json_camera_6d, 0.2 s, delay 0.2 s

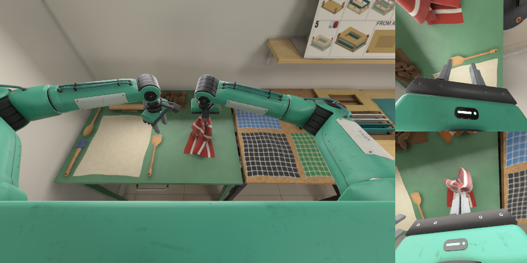R 32 -69 695, 1 33 94, 100 1 -1, 2. L -163 -23 670, 0 57 82, -47 72 -51, 44. Base. Head 0 55. Camera 1506, 0 -57 -82
{"right": {"position": [0.032, -0.069, 0.695], "rotation": [0.014, -0.944, 0.331, 1.000, 0.010, -0.013], "gripper": 0.002}, "left": {"position": [-0.163, -0.023, 0.670], "rotation": [0.883, 0.386, -0.268, -0.470, 0.723, -0.506], "gripper": 0.044}, "base": [0.000, 0.000, 0.000], "head": [0.000, 0.961]}

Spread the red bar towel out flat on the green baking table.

{"right": {"position": [0.037, -0.109, 0.743], "rotation": [0.013, -0.963, 0.268, 1.000, 0.010, -0.013], "gripper": 0.004}, "left": {"position": [-0.185, 0.002, 0.660], "rotation": [0.970, 0.197, -0.141, -0.242, 0.795, -0.556], "gripper": 0.044}, "base": [0.000, 0.000, 0.000], "head": [0.000, 0.961]}
